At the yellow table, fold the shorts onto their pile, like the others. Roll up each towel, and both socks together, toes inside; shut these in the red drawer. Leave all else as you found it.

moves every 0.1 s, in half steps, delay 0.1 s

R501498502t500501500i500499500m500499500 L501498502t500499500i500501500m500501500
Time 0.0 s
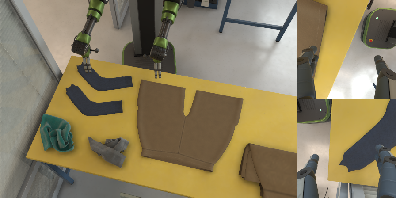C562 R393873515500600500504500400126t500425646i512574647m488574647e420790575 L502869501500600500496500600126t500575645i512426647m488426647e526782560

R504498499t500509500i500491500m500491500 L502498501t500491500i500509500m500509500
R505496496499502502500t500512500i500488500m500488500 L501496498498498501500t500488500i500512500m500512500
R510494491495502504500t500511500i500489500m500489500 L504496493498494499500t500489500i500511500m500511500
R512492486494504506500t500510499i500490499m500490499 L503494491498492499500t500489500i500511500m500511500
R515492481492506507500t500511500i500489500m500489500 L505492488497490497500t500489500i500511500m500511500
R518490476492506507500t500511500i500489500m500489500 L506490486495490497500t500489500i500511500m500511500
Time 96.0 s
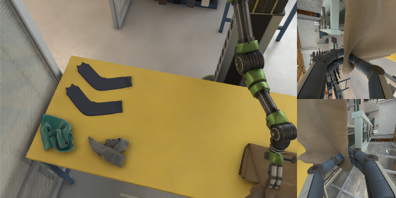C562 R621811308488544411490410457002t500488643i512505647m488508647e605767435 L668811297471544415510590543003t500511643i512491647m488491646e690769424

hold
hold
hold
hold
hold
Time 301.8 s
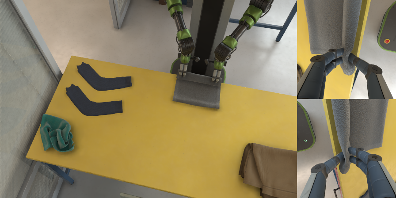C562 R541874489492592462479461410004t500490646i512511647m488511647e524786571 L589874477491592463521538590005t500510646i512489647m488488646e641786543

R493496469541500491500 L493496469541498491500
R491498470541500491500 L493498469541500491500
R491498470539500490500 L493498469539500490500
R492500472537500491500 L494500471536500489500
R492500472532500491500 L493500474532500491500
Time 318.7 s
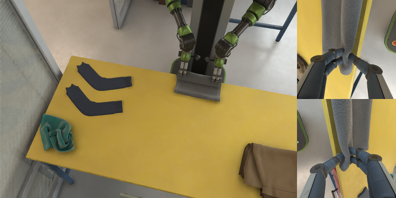C562 R542873491489585449481448417005t500489646i512511647m488512647e520784580 L590873479488585449519552583006t500511646i512488648m488489647e649784550

R493492469541500491500t500517492 L493492469540500489500
R491494468541500491500 L491496468540500489500
R491496468541500491500 L491498468540500489500
R491498468541500491500 L491498468541500491500
R491498468540500492500 L493498469540498489500i500515494
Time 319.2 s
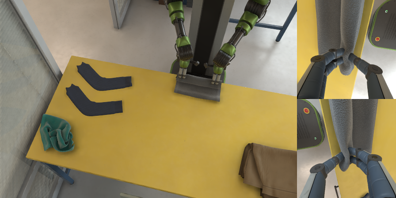C562 R540872485495597476478475406005t500488646i512510647m488511647e526787562 L588872473495597476522524594005t500511646i512488647m488490647e635787537

R493500469537500491500 L493500469537498491500
R492500472532500491500 L494502471532500491500
R493504474529500494500 L495504473528500492500
R493508474525500494500 L494508475525500494500
R495514477523500495500 L495512477522500493500
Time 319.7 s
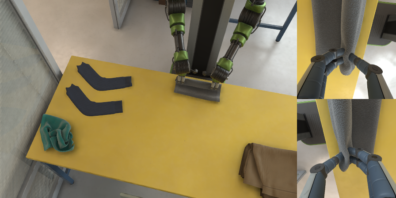C562 R539873478501600503478503403005t500488646i512510646m488511646e528784537 L587873467501600504522496597005t500511646i512488647m488490647e622783514

R494516480518500496500 L496514479518500496500
R495512484514500496500 L497514483514500496500
R497508488511500498500 L498510489
L500506496504500500500
R500502500
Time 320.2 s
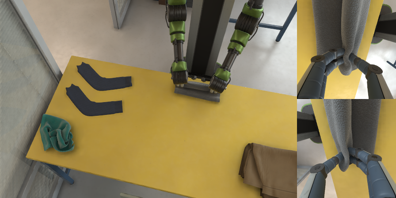C562 R538875474504599514478515404005t500488646i512510646m488511646e528780524 L586876463504599515522485596005t500512646i512489647m488490647e616779503

R499500503500500500500
hold
hold
Ri500487495m500488495 Li500514494
Rt500510494i500494497m500494497 L500500500t500489494i500507496m500507497
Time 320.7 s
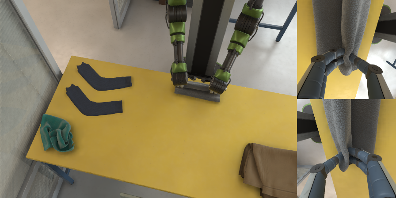C562 R538876474504599515478516404005t500488646i512510646m488511646e528779522 L586876463504599515522484596005t500512646i512489647m488490647e616779502

R501502502t500496498i500506499m500505499 Lt500503498i500495499m500494499
Rt500487499i500514500m500513500 Lt500513499i500487500m500486500
R501500502t500486500i500515501m500514501 Lt500514500i500487500m500485500
Rt500487501i500514501m500513501 Lt500513500i500490500m500488500
Rt500495501i500506501m500506501 Lt500509500i500496500m500495500
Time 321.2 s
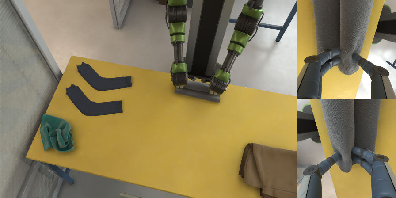C562 R538876474504599516478516404030t500476645i512522646m488522646e528779522 L586876463504599516522484596030t500524645i512477647m488478646e616778502

Rt500499500i500501500m500501500 Lt500503500
Rt500502500 Lt500499500
Rt500507498i500494499m500494499 Lt500497500
Rt500512497i500490498m500491498
R500498500498500501500t500511497m500491498 L500498500
R499498498t500505499m500495499
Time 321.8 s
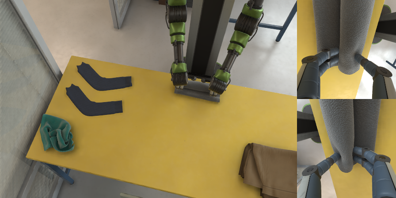C562 R538876474504599516478516404022t500481644i512520646m488520645e528779522 L586876463504599516522484596035t500527645i512475647m488475646e615778502

Ri500498500m500498500 L499496498
R499500498497500499500t500499502 L499498498498500501500
R498500497t500498502i500501501m500500501 L498498497
R500500496 L500498496
R500498496498500501500 L500498496497500499500
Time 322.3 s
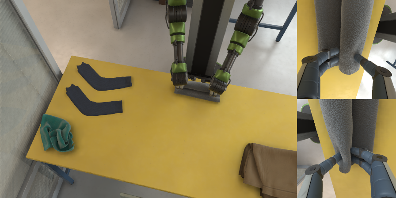C562 R538876473504599514478515404018t500482644i512517646m488517645e528779522 L586876462504599515522484596035t500527645i512475647m488475646e615778501

R500498496497500502500 L500498496496502500500
R499498494 L499498494
R499498494494500501500 L497498492494500501500
R497498492492500503500 L496498490492500503500
R496498490491500501500t500499500 L498498489492500503500
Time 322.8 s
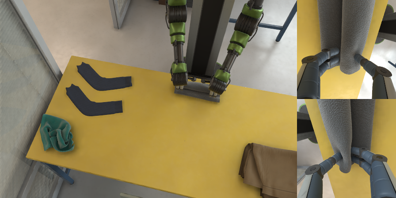C562 R537876471503599512478513403019t500481645i512518646m488518646e528779522 L585876460503599513523487597035t500527645i512475647m488475646e615778501

R497498492491500501500 L499498491492500503500
R497498492492500503500 L500498496492500503500
L499498498494500501500
R500498500496500500500 L500498500496500500500
R501496502m500501500 L501496502
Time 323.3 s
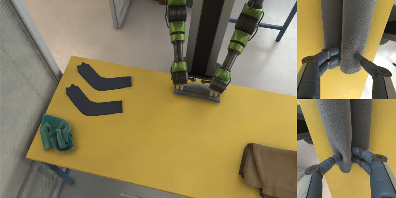C562 R537876469502600507478507403020t500480645i512518646m488518646e528780524 L585876458502600507523492597035t500527645i512475647m488475646e617779503

R502494503497500499500 L501494502497500499500
R500492504 L500492504
R500490504497500502500 L500490504498500501500
R500490504 L501490506498500501500
R501488506 L501488506
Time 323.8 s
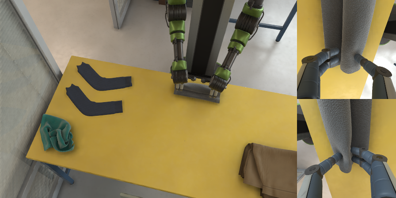C562 R537875470501600505478505403021t500480645i512518646m488519646e528781528 L585874458502600506523494597035t500527645i512475647m488475646e618780506

R503488508498500501500 L501488506497500502500
R503488508 L501488506
R503488508496500500500 L503488508496500500500
R502488511494500501500 L503488512494500501500
R504488518492500503500 L504488518491500501500
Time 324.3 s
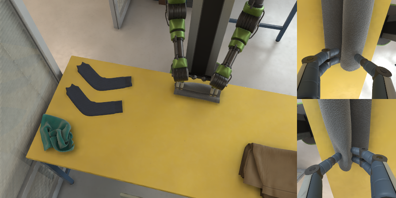C562 R537872471501600503478503403021t500480645i512518646m488519646e528782532 L585872459501600503523496597035t500527645i512475647m488475646e620782510

R506486525489500502500 L506486525489500502500
R507486531488500503500 L509484530488500503500
R508484535485500502500 L510484534486500504500
R510486539483500503500 L510486539484500505500
R510486539483500503500t500494501i500507501m500507501 L510486539484500505500
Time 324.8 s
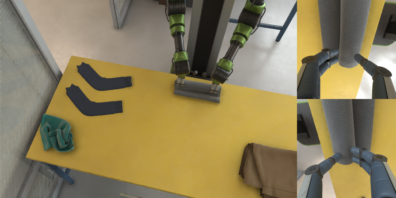C562 R538870476499600494478494403021t500480645i512518646m488518646e528785545 L586869464499600495523505597035t500527645i512475647m488475646e626785522

R510488534486500504500 L510488534486500504500
R507490526490500504500t500495500 L507490526489500502500
R503494517494500501500i500503500m500502500 L502494515
hold
hold
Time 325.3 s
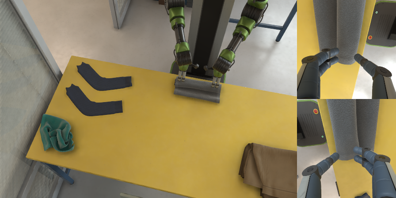C562 R539868481497599486478486404033t500474645i512525647m488525647e527786554 L588867470497599487523513597035t500527645i512475647m488475646e630786530

hold
hold
R503504505 L504504510498500501500
R504512510 L505510516
R504518514 L506518520
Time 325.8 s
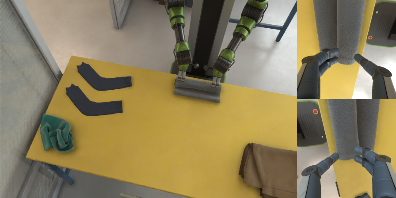C562 R539868481497599486478486404033t500474645i512525647m488525647e527786555 L588868470497599487522513597035t500527645i512475647m488475646e631786530

R504522514 L504520518
R503522512 L503524517
R503524508 L503524512
R500524504 L503524508
R501524502 L501524506
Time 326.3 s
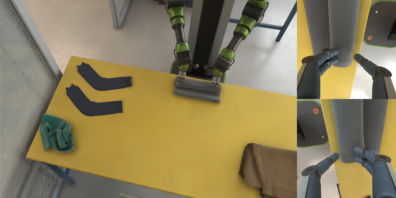C562 R540872484497599486478486404033t500474645i512525647m488525647e527787555 L588872473497599486522514596035t500527645i512475647m488475646e632787532

R501522502 L500524504
R501520502 L501522502
L500516500
L500508500
R499502503
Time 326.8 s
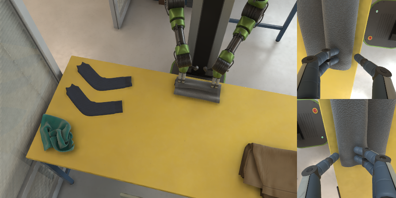C562 R540877484497599486478486404033t500474645i512525647m488525647e527786554 L589877474497599486522514596035t500527645i512475647m488475646e631786531

hold
hold
Lm500500501
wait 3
R501500502
hold
hold
Rm500501500
hold
hold
R501500506 L501500506
R503500512 L502500511m500500499
R505500523 L504500518498500501500
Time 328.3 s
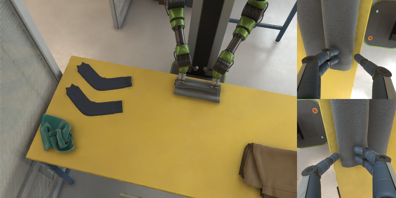C562 R540877484497599486478486404034t500474645i512525647m488525647e527786554 L589877474497599486522514596035t500527645i512475647m488475647e631786531

R506500529498500501500 L505502523
R507500531 L506502525497500502500
R505500527495502503500i500499499m500499499 L507504522494500501500
R504502521489502505500 L504504518488500503500
R503504517482500504500m500499500 L504506518483500503500
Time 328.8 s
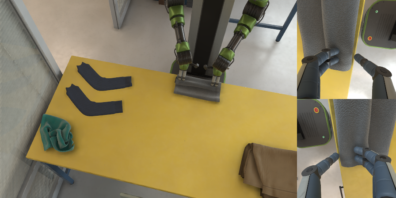C562 R541877489496599485478484404034t500474645i512525647m488526647e527787559 L589877478496599484522516596035t500527645i512475647m488475646e634787535

R503506517475500506500 L503506517476500508500m500500501
R505508516471500506500i500501500 L505508516472500508500i500501500m500501501
R504506514469500507500i500501501 L504508514469500507500
R504506514468500509500 L504506514468500509500
R504506514467500507500 L504508514468500509500
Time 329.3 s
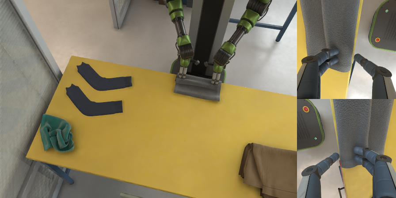C562 R542879492491594466478465409034t500474645i512525646m488525647e523786572 L590879480492594466521535591035t500527645i512474647m488474647e642786545

R502508515467500507500 L504508514468500509500
R504508514467500507500 L504508514468500509500
R504508514468498509500 L504508514468500509500i500502500
R504508514468498509500m500499500 L502508515468500509500m500502499
R504508514468498509500 L502510515468500509500
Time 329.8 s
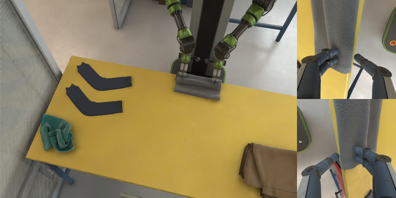C562 R542880494487583445481444420034t500474645i512526647m488525647e517784581 L591880483487582445519557580035t500527645i512475647m488474647e652784551

R502508515467500507500 L504510514468500509500
R503508512467500507500 L503510512468500509500
R501508513468500509500 L505508511468500509500
R504508510468500509500 L502508511468500509500
R502508511469500507500 L502508511470500509500
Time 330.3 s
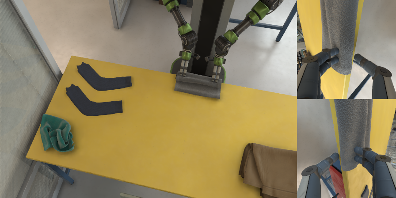C562 R543882496483568429485427434034t500474645i512526647m488525647e511782584 L591882484484568428515573566034t500527645i512475647m488475646e658782550

R504508510471500506500 L502508511472500508500
R503506508475500506500 L503506508476502508500i500501499
R501504506482500504500 L501504506482502504500
R502502503
R502502503496500500500 L499502503494500501500
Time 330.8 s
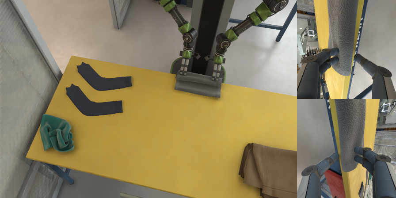C562 R543883497480551417489414450034t500474645i512526647m488525647e506782580 L591883486481551416512586550034t500527645i512475646m488475646e661782544

R501500502
hold
Li500501500
hold
Rt500504500i500495500m500495500 Lt500495500i500504500m500505500
R500498500 L500498500
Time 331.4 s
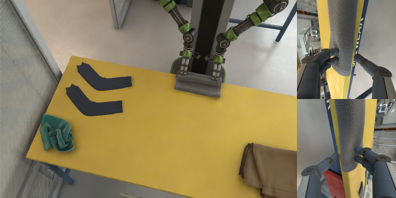C562 R543883497480550416489414451034t500474645i512525647m488525647e506782580 L591883486480549415511587548034t500526645i512475646m488475646e661782544

Rt500504500i500494500m500495500 L500496500t500495500i500504500
R500496500t500504500i500494500m500494500 L502494499502500499500t500495500i500505500m500505500
R500496500500498500500t500504500i500494500 Lt500495500m500505500
R499496498t500504501i500494500m500494500 L500496500t500495500i500505500m500505500
R499496498t500504500i500494499m500494499 L500496500t500495500i500505500m500506500
